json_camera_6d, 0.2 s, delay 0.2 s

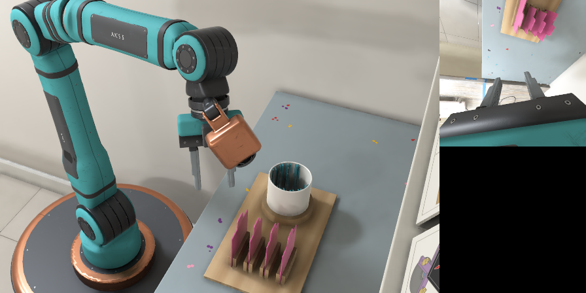R -10 60 977, 6 95 32, 99 -8 6, 48. Camera 1869, 0 -74 -67
{"arm": {"position": [-0.010, 0.060, 0.977], "rotation": [-0.083, -0.315, 0.946, 0.995, -0.083, 0.060], "gripper": 0.048}}

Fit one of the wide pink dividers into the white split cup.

{"arm": {"position": [0.035, 0.084, 1.066], "rotation": [0.225, -0.306, 0.925, 0.972, 0.136, -0.192], "gripper": 0.022}}
